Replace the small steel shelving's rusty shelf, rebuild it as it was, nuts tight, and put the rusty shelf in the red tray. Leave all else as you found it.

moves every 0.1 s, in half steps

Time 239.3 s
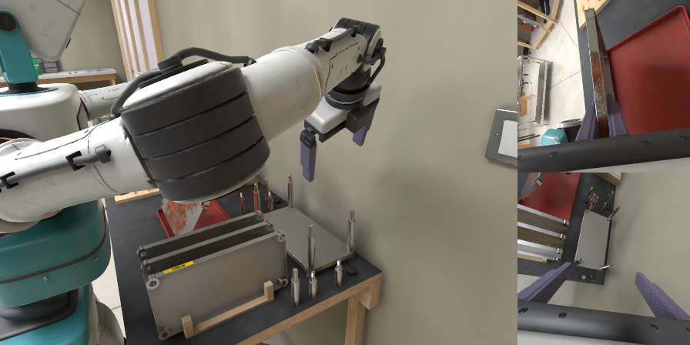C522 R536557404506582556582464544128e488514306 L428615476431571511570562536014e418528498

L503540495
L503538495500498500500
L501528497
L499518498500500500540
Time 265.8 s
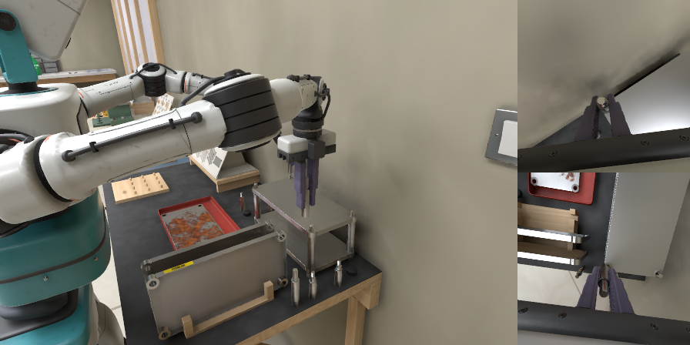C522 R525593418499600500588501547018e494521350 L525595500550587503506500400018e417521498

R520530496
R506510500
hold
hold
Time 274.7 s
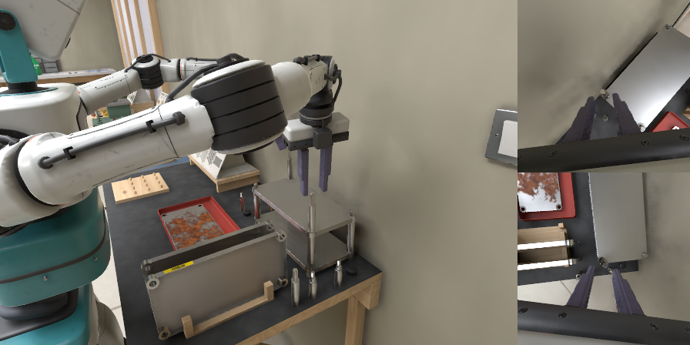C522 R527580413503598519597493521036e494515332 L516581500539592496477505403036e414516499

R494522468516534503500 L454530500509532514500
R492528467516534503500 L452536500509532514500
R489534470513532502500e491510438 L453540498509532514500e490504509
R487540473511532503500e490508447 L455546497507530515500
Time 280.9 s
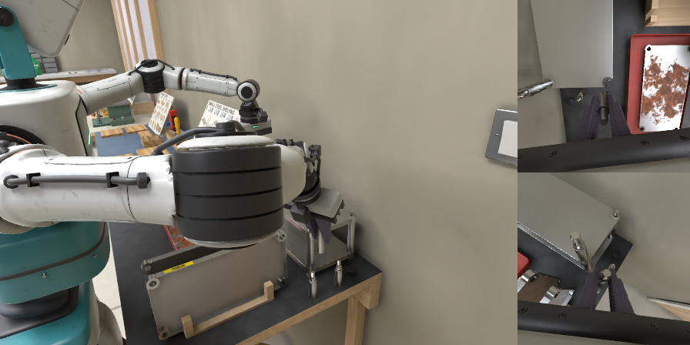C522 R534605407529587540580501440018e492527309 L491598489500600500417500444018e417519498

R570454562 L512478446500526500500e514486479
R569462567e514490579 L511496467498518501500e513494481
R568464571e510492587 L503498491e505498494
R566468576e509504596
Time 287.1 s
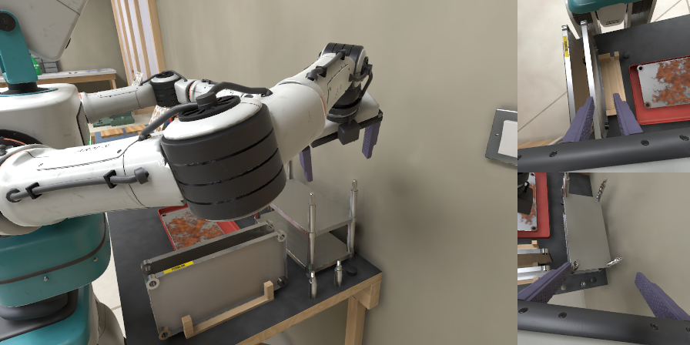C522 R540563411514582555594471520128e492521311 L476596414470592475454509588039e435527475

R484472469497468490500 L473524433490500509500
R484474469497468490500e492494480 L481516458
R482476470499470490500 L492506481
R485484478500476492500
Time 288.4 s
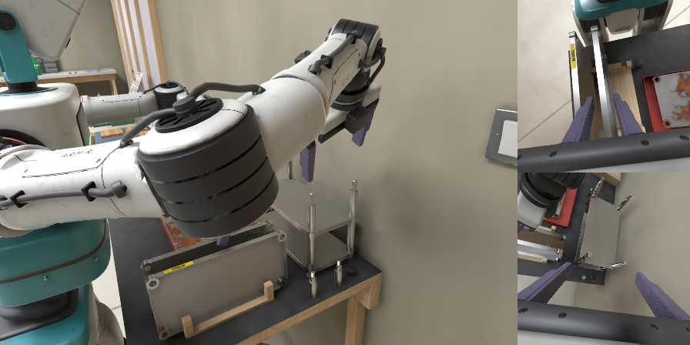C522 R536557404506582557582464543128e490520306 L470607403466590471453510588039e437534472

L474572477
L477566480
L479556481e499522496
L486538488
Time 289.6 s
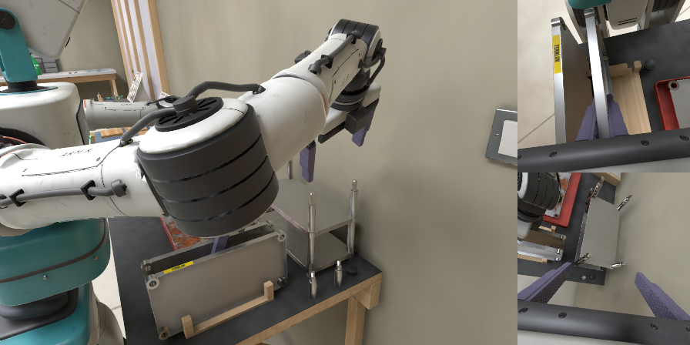C522 R536557404506582557582464543128e490520306 L464624398467590472453510588014e437543471

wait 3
L500490500
L500476500
L502458499
L503448501
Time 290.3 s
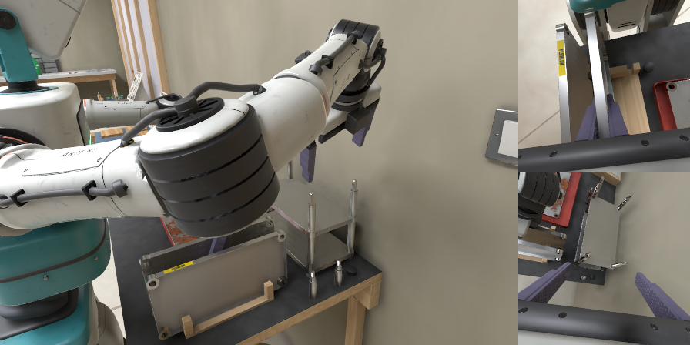C522 R536558404506582557582464543128e490520306 L464619398467590472453510588014e437541471

L502444499
L500452500e501470504
L500472500
hold
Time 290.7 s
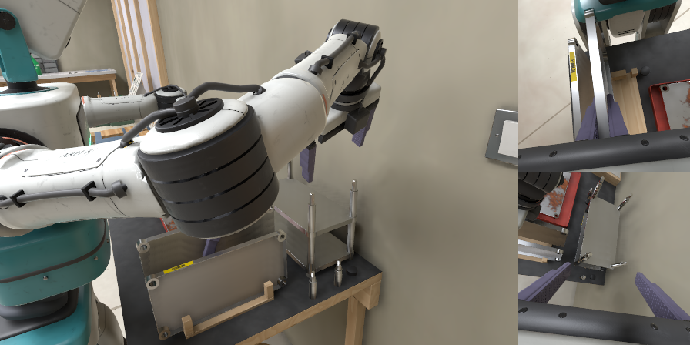C522 R536558404506582557582464543128e490520306 L464610398467590472453510588014e437536472

L500496500
L500496500
hold
L500492500
L501482504
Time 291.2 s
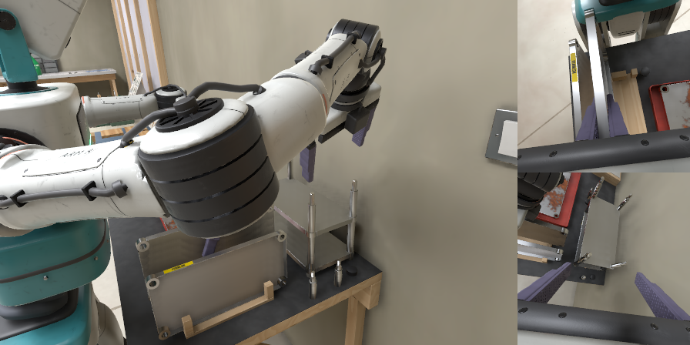C522 R536557404506582557582464543128e490520306 L464609398466590471453510588014e437535472

L505460522499498498500
L508438539502492499500
L512436545502480499500e475460541
L516446543500470500500e472466544
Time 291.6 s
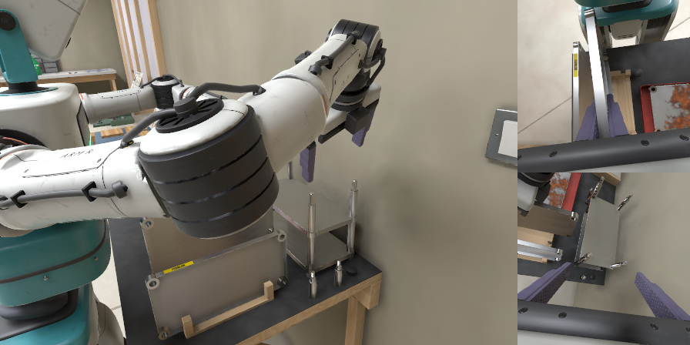C522 R536558404506582557582464544128e490521306 L466598406471590468444510582014e433529479

L517450543500466500500e468472546
L521450542500466500500e470474539
L525452540500466500500e471476534
L526456538497466499500e470476532
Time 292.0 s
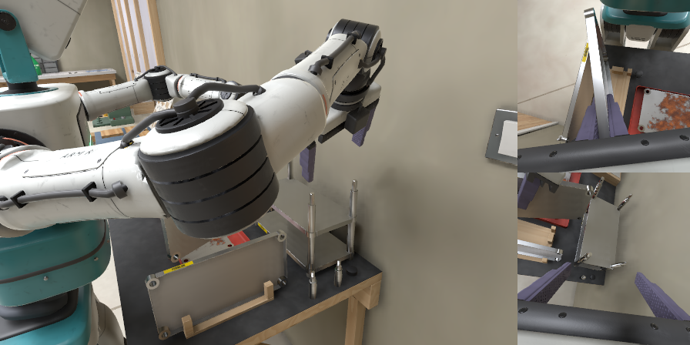C522 R536557404506582557582464543128e490521306 L471588415480590461423511563014e427524488

L530458535495468491500e465478536
L531462532491472486500e457486543
L530464530490474482500e458490540
L532466530490474480500e456492539
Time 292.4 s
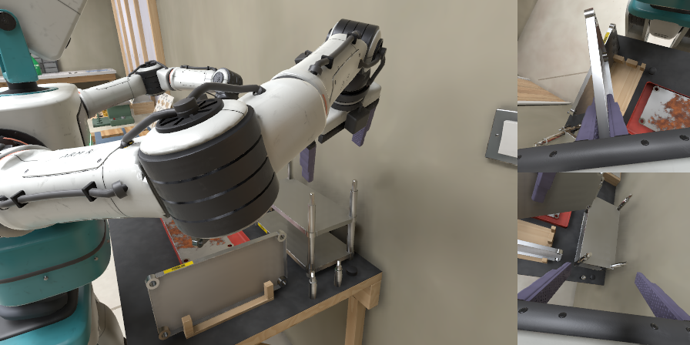C522 R536557404506582557582464543128e490521306 L478580422500588452413524544014e418521497

L534466529492474480500
L534468529493474479500
L536470527493474477500
L536470527493474477500
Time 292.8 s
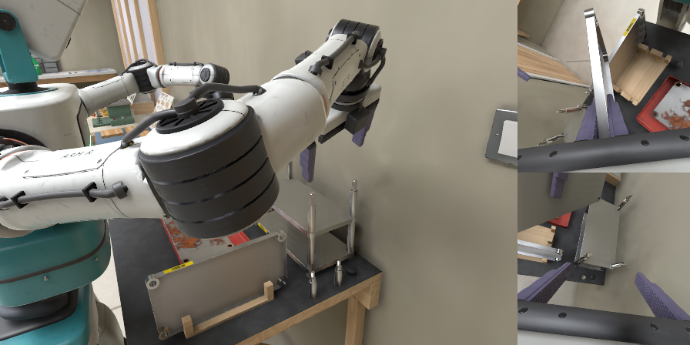C522 R536558404506582557582464543128e490521306 L486574428525583450412541523014e408520504

L536470529495476476500
L538472528497476476500e466488517
L537474526498476473500e469486514
L537474526498476473500e472488511
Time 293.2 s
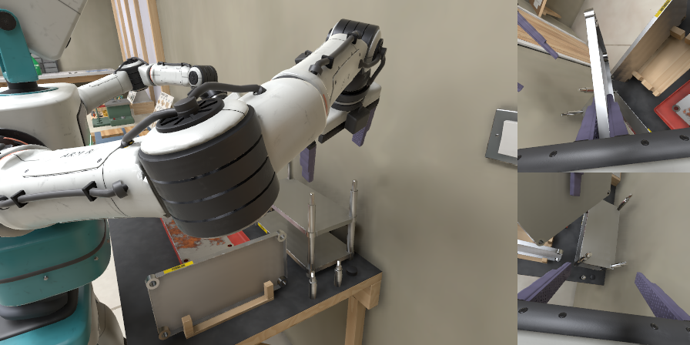C522 R536557404506582557582464543128e490520306 L495569434550574455419558505014e401518509

L537476526499476475500e477486507
L538478528501478475500
L537478526504478472500
L535480525504478474500
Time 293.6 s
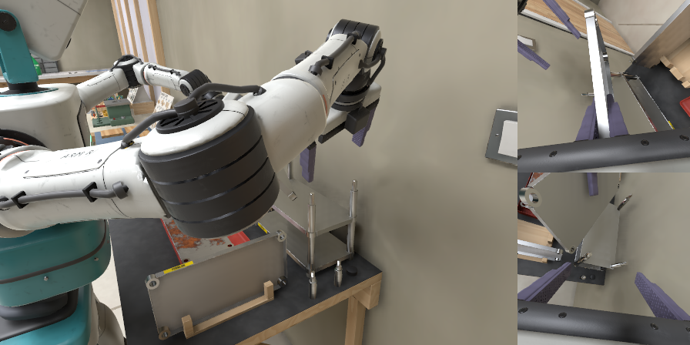C522 R536558404506582557582464543128e490521306 L503564440571561466433574492014e397516510

L534484523504480474500
L537488524506480473500
L536488522508478472500
L536488522508478472500
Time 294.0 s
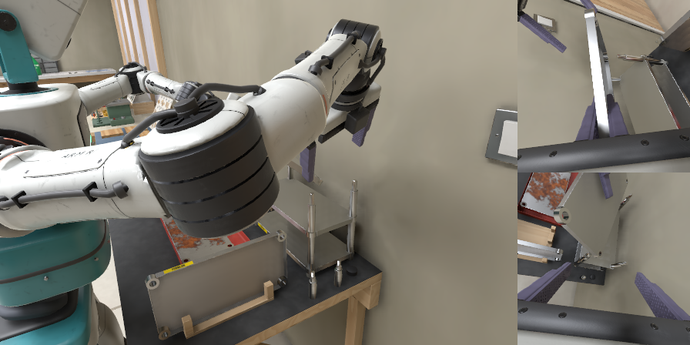C522 R536558404506582557582464544128e490521306 L512562445587546483451586486014e399521510

L536490520510480472500
L536494522510482472500
L534498521512482471500e528550489
L532504522514482472500e533548484
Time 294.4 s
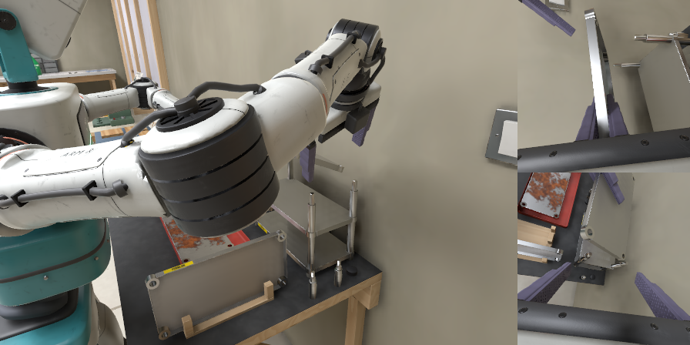C522 R536557404506582557582464543128e490520306 L520562450596527499473595487014e406533508

Re500500500 L532510515516488470500e526558483
L533518513517496467500e518564484
L528530510517500467500
L521544508518500469500
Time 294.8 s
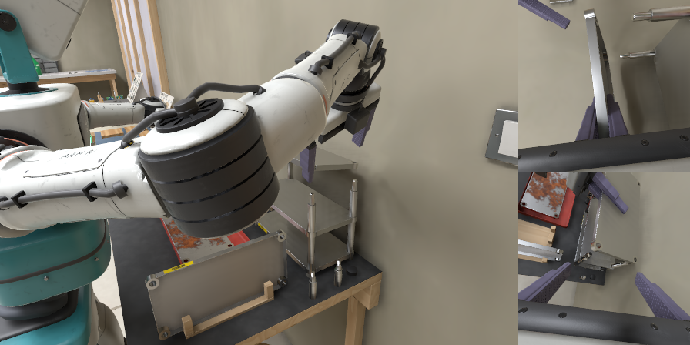C522 R536558404506582557582464544128e490521306 L527569453600503505497600497014e410547504

L514550504517500474500
L506546500515500481500
L499526498509500489500
L497506499
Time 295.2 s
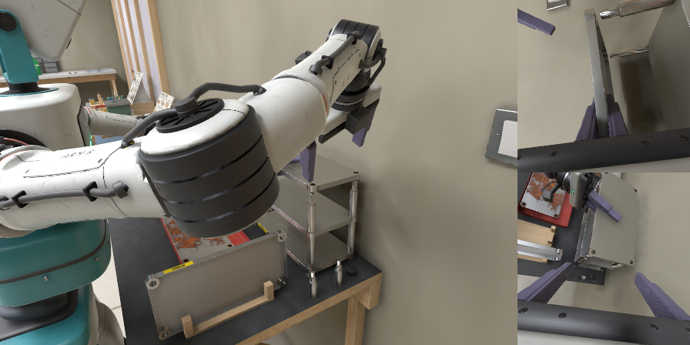C522 R536558404506582557582464543128e490520306 L528577453599491504509599505014e410560501

hold
hold
L499500498501500497500
L499504498
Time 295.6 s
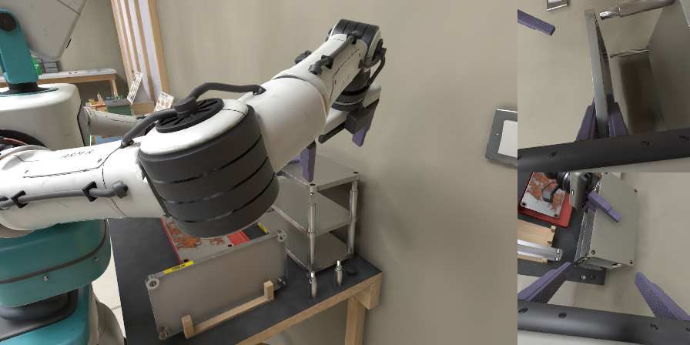C522 R536558404506582557582464544128e490520306 L528578453599490504509599505014e410560500

L497510499e505504494
L498512501e505504494
L500512500e503506495
L500510500e503508495
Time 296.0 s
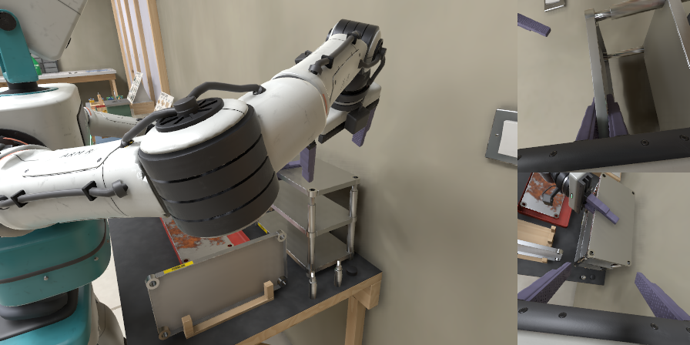C522 R536558404506582557582464544128e490520306 L528581453599490505510599505014e410562500

L499504498e501504497
L499500498501500497500e501502497
hold
hold
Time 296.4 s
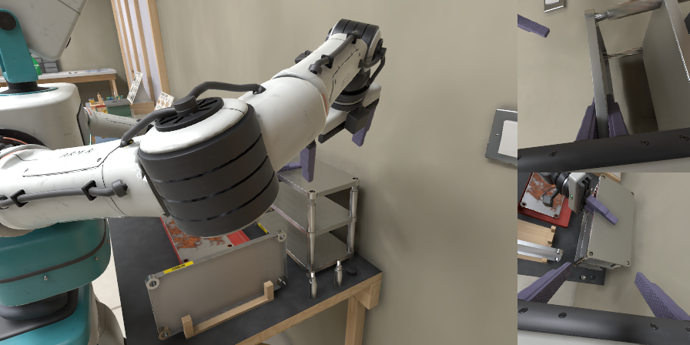C522 R536558404506582557582464543128e490520306 L528582453599489505510599505014e411562499

L500506500502500499500
L500516500
L497522499
L499518498
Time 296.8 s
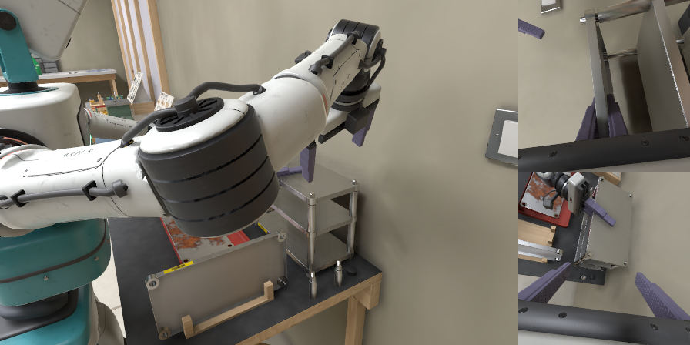C522 R536558404506582557582464544128e490520306 L528586453599489504510599505014e410564498

L500508500
hold
hold
L500500500500500500528
hold
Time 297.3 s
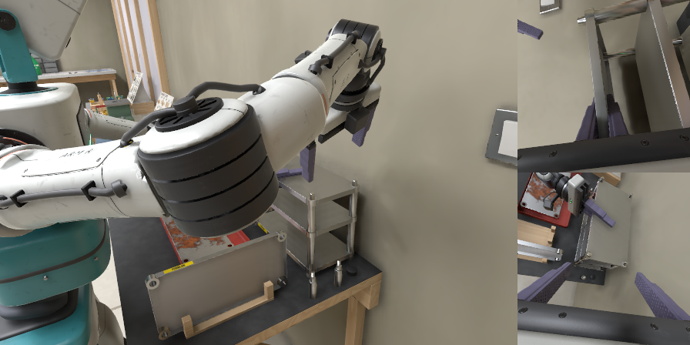C522 R536558404506582557582464543128e490520306 L528586453599489504510599505014e410565498

hold
hold
hold
hold
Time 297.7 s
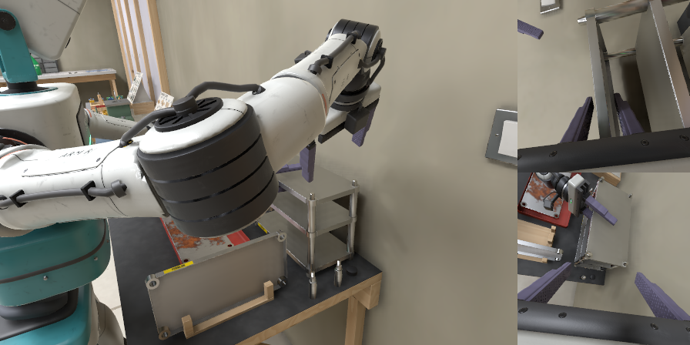C522 R536558404506582557582464543128e490520306 L528586453599489504511599505042e410565498

R500504500498500501482 L497502497
R495530497492502500500 L488504481499508503500
R491560497484502503460 L477504461499518504500
R486586496478502503460 L469504447498524507500e485482519
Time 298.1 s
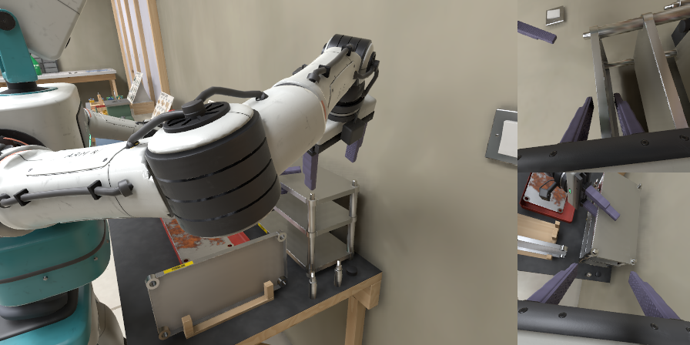C522 R534567403506587550583469545092e491521307 L524587447600492496509600504042e409565499

R483604493472504505460 L465506440497528509500e486478521
R481608491470506505466 L461506437497530509500e483482520
R481610491470504505471 L462506439499530509500e484484517
R481608491471504503500 L466504444498528507500
